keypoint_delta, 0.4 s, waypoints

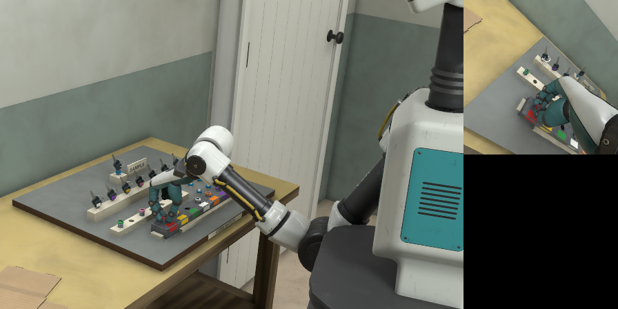R -90 711 1351, 1 100 0, -88 1 48, 5, tips 15 36 124, 24 57 125, 6 56 125, -10 41 59, -22 41 53. Base. Camera 773, 3 38 93, 100 -9 0

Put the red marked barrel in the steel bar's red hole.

R501499499502500500494500505t500498500i500502500m500502500r500499501l500500500 B500501500
